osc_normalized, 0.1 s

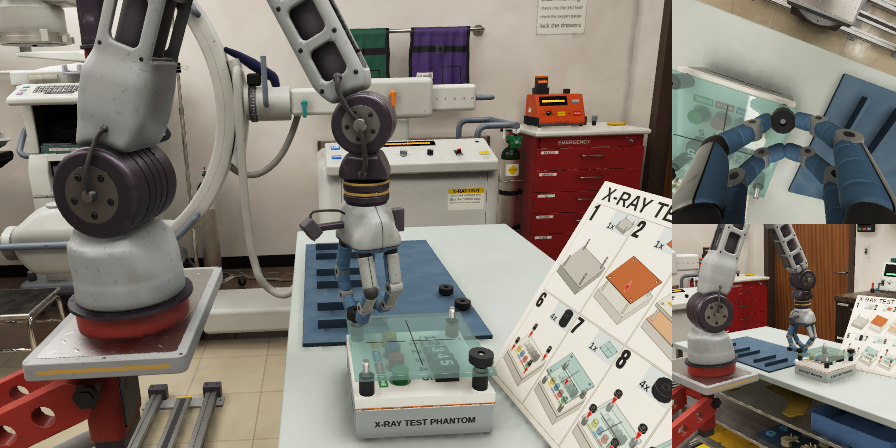R 619 -86 99, 1 0 -100, -32 95 0, 20, tips 18 -18 146, 18 17 146, -18 6 141, -18 -5 141. Base. Camera 540 -774 405, 5 96 -26, 100 -6 -3

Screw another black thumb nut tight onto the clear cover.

[-0.002, -0.021, -0.002, 0.000, -0.001, -0.326, 0.93, 0.000, 0.010, -0.002, 0.000, -0.016, 0.000, 0.000, -0.011, 0.001, 0.000, 0.012, 0.003, 0.000, 0.000, 0.000]
